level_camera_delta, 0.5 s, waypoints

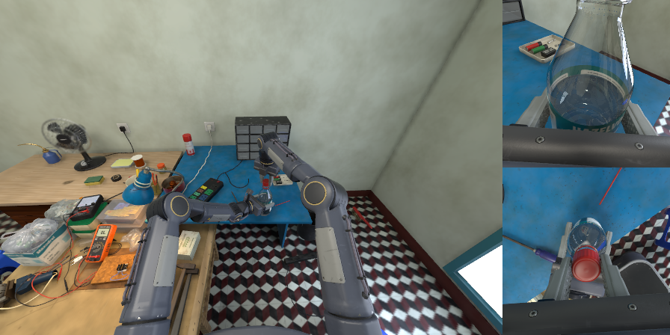R 73 533 610, 2 100 6, 85 1 -53, 33. L 82 670 618, 73 31 61, 65 0 -76, 73. Camera 750, 0 59 81, 100 0 0

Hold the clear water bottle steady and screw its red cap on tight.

R501510500493500503467 L500501500501500500492
